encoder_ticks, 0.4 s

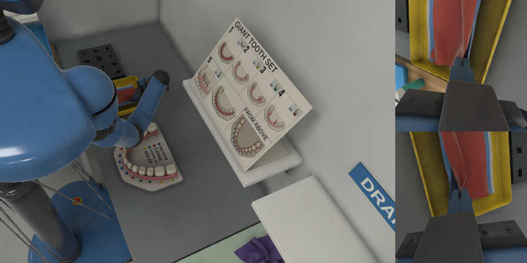R joints -20 24 71 35 -90 -137, 519 82 49, -14 56 -82, 40 79 47, 4. L joints -37 -23 126 -30 -94 3, 336 161 54, 40 32 -86, -39 -79 -47, 3. Torso joints 674. Base. Camera -205 -684 1252, 51 28 -81, 61 -79 10
1818,2321,2854,2445,1019,490,4,1629,1785,3485,1712,976,2079,3,674,0,0,2048

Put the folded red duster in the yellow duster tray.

1819,2322,2843,2431,1012,493,5,1629,1785,3468,1733,991,2093,5,674,0,0,2048
